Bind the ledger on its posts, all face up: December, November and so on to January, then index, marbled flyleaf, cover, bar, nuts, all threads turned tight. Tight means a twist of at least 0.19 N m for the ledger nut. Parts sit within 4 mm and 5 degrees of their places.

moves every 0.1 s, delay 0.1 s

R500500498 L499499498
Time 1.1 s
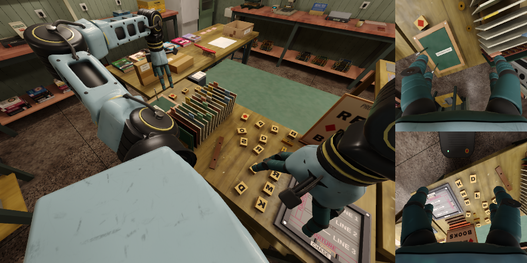C552 R544574269500600500453500588112t519434631i519566631m481566631r481434631e589529209 L457588400500600500546500411112t519566631i519434631m481434631r481566631e425532330 E562552

R500498498 L499497498
R500492498e499493501 L499492498e501493501
R499484499e499485501 L500484499e501486501
R499476499e499478502 L500476499e501479501
R499470498e499473502 L500469498e501475501
R499468498e499472501 L500468498e501473501
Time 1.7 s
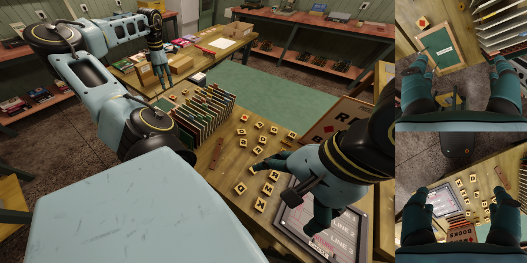C552 R544573269500600500453500588112t519434631i519566631m481566631r481434631e589528208 L457588400500600500546500411112t519566631i519434631m481434631r481566631e425532330 E562552

R500472498e499473501 L499471498e501474501
R500474498e499474501 L499474498e501476501
R500476498e500476501 L499475499e500477501
R499474498e500474501 L500473499e500475501
R499474498e500473502 L500473499e501473501
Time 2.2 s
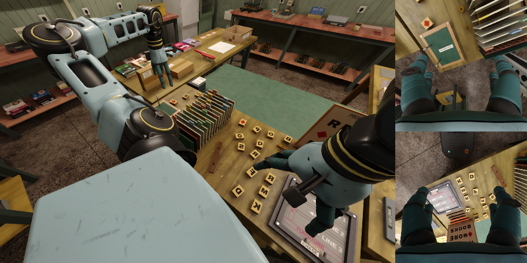C552 R544571269500600500453500588112t519434631i519566631m481566631r481434631e589528208 L457586400500600500546500411112t519566631i519434631m481434631r481566631e425532330 E562552

R499472498e499472501 L500472498e501472501
R500473498e499473501 L500473498e501474501
R500474498e499474501 L499473498e500475501
R500474499e500474502 L499473498e500475501
R499477499e500474502 L499476498e500474501
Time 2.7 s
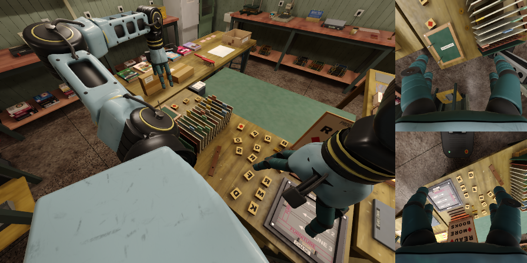C552 R544572269500600500453500588112t519434631i519566631m481566631r481434631e589528208 L457587400500600500546500411112t519566631i519434631m481434631r481566631e425532330 E562552

R499482499e500478502 L500482498e500477501
R499490498 L500489498
hold
hold
hold
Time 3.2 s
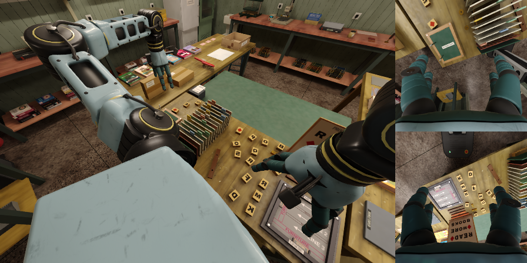C552 R544574269500600500453500588112t519434631i519566631m481566631r481434631e589529209 L457589400500600500546500411112t519566631i519434631m481434631r481566631e425533330 E562552

hold
B501502504
B502505511
B503509520
B504512528
B505516537
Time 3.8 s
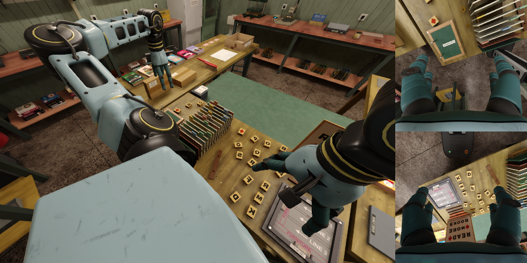C552 R544574270500600500453500588112t519434631i519566631m481566631r481434631e589529210 L456588400500600500546500411112t519566631i519434631m481434631r481566631e425533331 E562552

B506519544
B506523551
R499499498 B507526558
B508528564
B509530570
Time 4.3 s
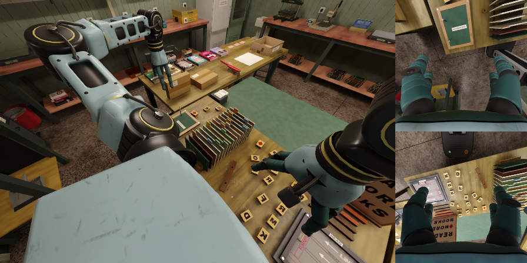C552 R544574270500600500453500588112t519434631i519566631m481566631r481434631e589529209 L456588400500600500546500411112t519566631i519434631m481434631r481566631e425533330 E562552

B509533574
B509535579
B509536582
B510537584
B510538586
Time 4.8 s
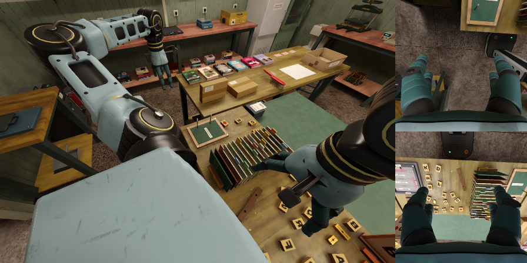C552 R543574270500600500453500588112t519434631i519566631m481566631r481434631e588529209 L456588400500600500546500411112t519566631i519434631m481434631r481566631e424532330 E562552

B510539587
B510539587
B510538586
B510537584
B510536582
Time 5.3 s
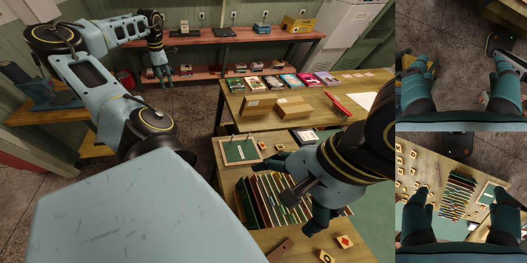C552 R544573269500600499453500588112t519434631i519566631m481566631r481434631e589529208 L456588400500600500546500411112t519566631i519434631m481434631r481566631e425532329 E562552

B509535578
B509533574
B508530569
B508528565
B507526558
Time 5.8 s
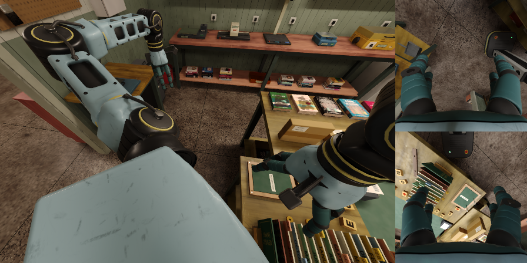C552 R544573269500600499453500588112t519434631i519566631m481566631r481434631e589529208 L457588400500600500546500411112t519566631i519434631m481434631r481566631e425532329 E562552

B507523551
L500499498 B506519544
B505515537
B504512529
B503509520
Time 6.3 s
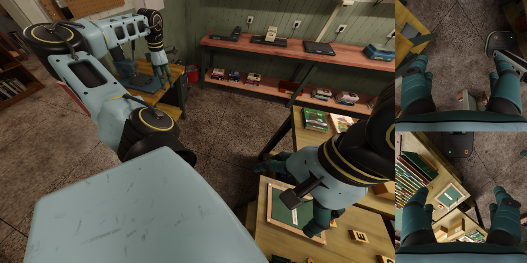C552 R544573269500600499453501588112t519434631i519566631m481566631r481434631e590529207 L457589399500600500546500411112t519566631i519434631m481434631r481566631e425532329 E562552

B501505511
hold
hold
hold
hold
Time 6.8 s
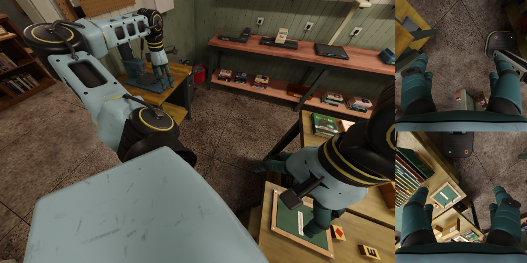C552 R544573269500600500453500588112t519434631i519566631m481566631r481434631e590529208 L457588400500600500546500411112t519566631i519434631m481434631r481566631e425532329 E562552

hold
hold
hold
hold
hold
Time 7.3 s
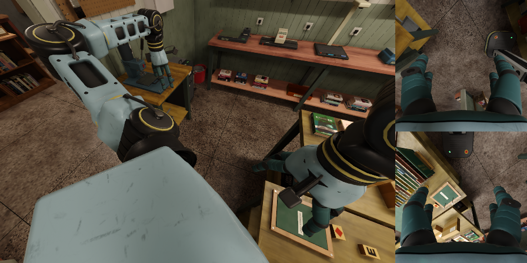C552 R544573269500600499453500588112t519434631i519566631m481566631r481434631e589529208 L457589400500600500546500411112t519566631i519434631m481434631r481566631e425533330 E562552

hold
hold
hold
hold
E490501
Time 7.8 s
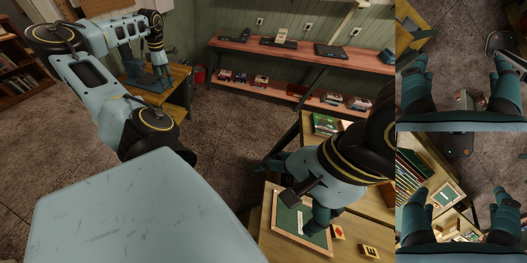C552 R544573269500600500453500588112t519434631i519566631m481566631r481434631e589529209 L457588400500600500546500411112t519566631i519434631m481434631r481566631e425533330 E562552

E469503
E439505
E407508
E378510
E355512
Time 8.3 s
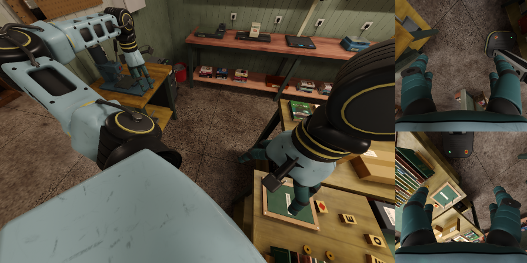C553 R536573278500600500437500577112t519434631i519566631m481566631r481434631e592528227 L425588389500600500563500422112t519566631i519434631m481434631r481566631e407532314 E551553

E340514
E333514
E334514
E344513
E362512
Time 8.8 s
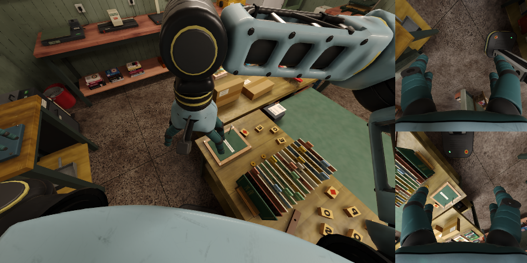C557 R492572292500600500400500507112t519434631i519566631m481566631r481434631e568527298 L335587288500600500600500492112t519566631i519434631m481434631r481566631e378531224 E504557

E388510
E420507
E453504
hold
hold
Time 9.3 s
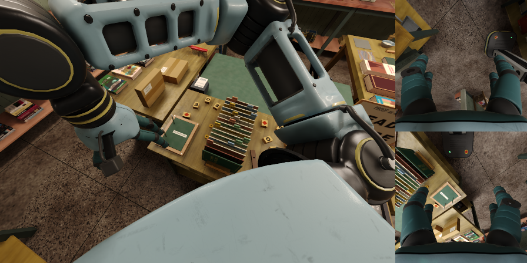C560 R461571280500600500412500452112t519434631i519566631m481566631r481434631e522527326 L332586192500600500588500547112t519566631i519434631m481434631r481566631e402530161 E472560

hold
hold
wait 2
R504504508499498502500t500507500i500493500m500493500r500507500 L502501508500497500500t500493500i500507500m500507500r500493500
R506510517498496505500t500512500i500488500m500488500r500512500 L503503519500493499500t500488500i500512500m500512500r500488500
R509518531495493508500t500511500 L505505537499486499500t500488500i500512500m500512500r500488500
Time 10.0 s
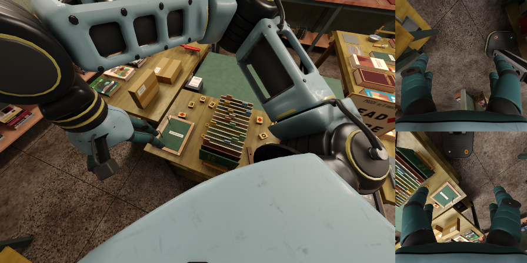C560 R460572280500600500414500449112t519436631i519565631m481565631r481435631e520527328 L333586187500600500586500551112t519565631i519435631m481435631r481565631e404530158 E470560

R512525543494491511500t500511499i500489499m500489499r500511499 L507507553499480499500t500489500i500511500m500511500r500489500
R514529550493489513500t500511500i500489500m500489500r500511500 L509508565498475500500t500489500i500511500m500511500r500489500
R515532553493489514500t500511500i500489500m500489500r500511500 L511510571499471500500t500489500i500511500m500511500r500489500
R516532552495489514500t500512500i500488500m500488500r500512500 L512512572499468501500t500489500i500511500m500511500r500489500
R518533550497490514500t500512500i500489500m500489500r500511500 L512516572501466501500t500489500i500511500m500511500r500489500
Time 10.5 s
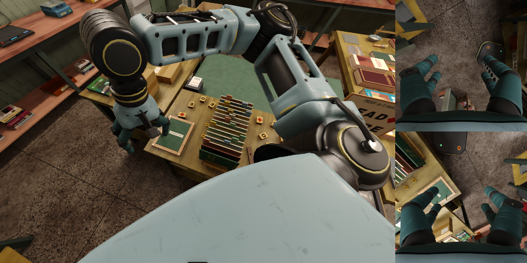C560 R464581296485598490422482440076t519454631i519547631m481547631r481453631e539540336 L335589208502600498569500573077t519546631i519453631m481453631r481547631e397533164 E470560

R521533547501492514500t500512500i500489500m500489500r500511500e561526498 L512519570501464502500t500489500i500511500m500511500r500489500
R524534546505494515500t500512500i500488500m500488500r500512500 L513521570502463501500t500488500i500511500m500511500r500489500
R527535544509496515500t500512500i500488500m500488500r500512500 L515523569502463501500t500488500i500512500m500512500r500488500
R530536543511497516500t500512500i500488500m500488500r500512500 L517524569503463500500t500487500i500512500m500512500r500488500
R533537540514499516500t500512500i500488500m500488500r500513500 L520525568503463500500t500487500i500513500m500513500r500487500
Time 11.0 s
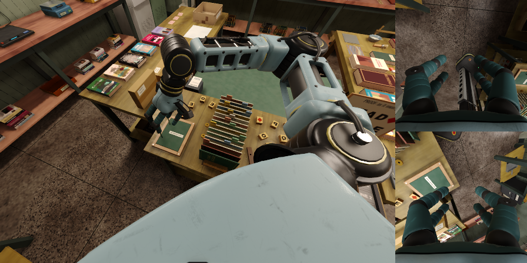C560 R471596316466593488435468431042t519473631i519531631m481531631r481469631e565552335 L340598238502600499524500597044t519528631i519468632m481468632r481532632e385545177 E470560

R535536538517501516500t500506500i500487500m500487500r500513500 L523525568503463499500t500494500i500513500m500513500r500487500
R537536535519503516500t500506500i500494500m500494500r500506500 L526525567503462499500t500494500i500508500m500508500r500494500e490534544
R538535533520503516500t500503500i500494500m500494500r500506500 L528524565504462498500i500506499m500506499r500494499e493530545
R541533531521503515500t500508497i500489496m500489496r500511496 L531523564504462498500t500494499i500506498m500506498r500493498
R545531529521503513500t500501499i500498499m500498499r500502499 L534522563505461497500t500487495i500518493m500518493r500481493
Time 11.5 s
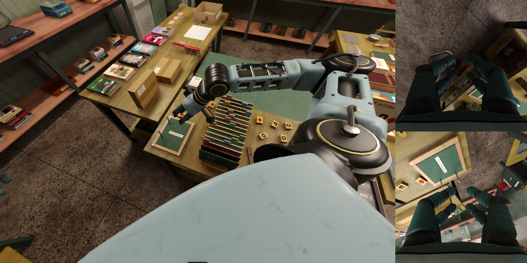C560 R484611333445583509442470424016t519485631i519517631m481517631r481483632e590556322 L348608267503600504471497596016t519515632i519483631m481483631r481518632e379561195 E470560

R549528527520502509500t500499500i500499500m500499500 L536522562505461495500t500496498i500505498m500505498r500495498
R553525525519501506500i500503501m500503501r500497501 L538521561505460494500t500503501i500498502m500498502r500502502
R555520522517499502500 L541521559505459492500i500493503m500493503r500507503
R557516519516498500500 L543522557505458491500
R559512517514498497500 L545522555506457489500
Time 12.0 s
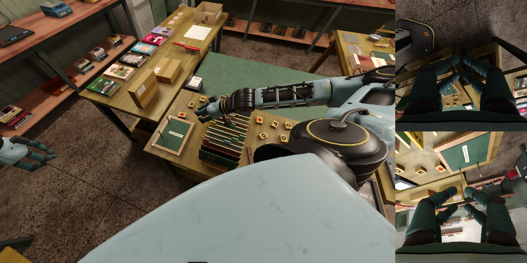C560 R504622345435569532444485419012t519486631i519514631m481514631r481486630e605552305 L363618293505599512424496565007t519512631i519488630m481488630r481512630e380571213 E470560

R560509515513497494500 L546521553506456488500
R561505512512497491500 L547520551505456486500
R561502510511496489500 L548519549504457484500
R561500509510496488500 L549519547504457482500
R561500509509496487500 L550519544503458481500
